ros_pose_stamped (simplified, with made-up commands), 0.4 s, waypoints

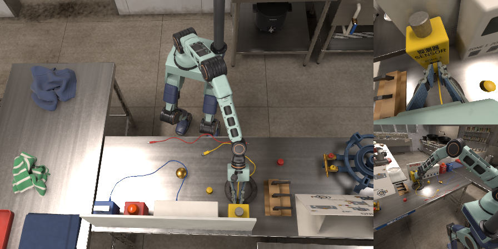R 657 451 68, 66 21 -73, 29 -96 -1, 14. Base. Camera 1092 478 1758, -39 -20 -90, -33 94 -7
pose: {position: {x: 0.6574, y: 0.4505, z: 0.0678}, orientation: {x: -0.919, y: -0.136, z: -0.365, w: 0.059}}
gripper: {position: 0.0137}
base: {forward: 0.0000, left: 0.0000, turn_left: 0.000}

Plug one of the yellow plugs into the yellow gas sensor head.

pose: {position: {x: 0.6560, y: 0.4495, z: 0.0692}, orientation: {x: -0.920, y: -0.136, z: -0.364, w: 0.055}}
gripper: {position: 0.0296}
base: {forward: -0.0006, left: 0.0001, turn_left: 0.000}
